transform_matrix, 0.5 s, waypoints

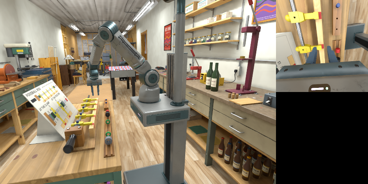R 420 -258 142, 0 0 -100, -100 7 0, 30. Base. Camera 408 988 457, -25 -93 -25, -96 27 -3
matrix: -0.069 -0.998 0.002 0.420 -0.998 0.069 -0.003 -0.258 0.003 -0.002 -1.000 0.142; gripper: 0.030
base: 0.000 0.000 0.000

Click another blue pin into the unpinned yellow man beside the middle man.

matrix: -0.069 -0.998 -0.007 0.348 -0.998 0.069 -0.003 -0.365 0.003 0.007 -1.000 0.108
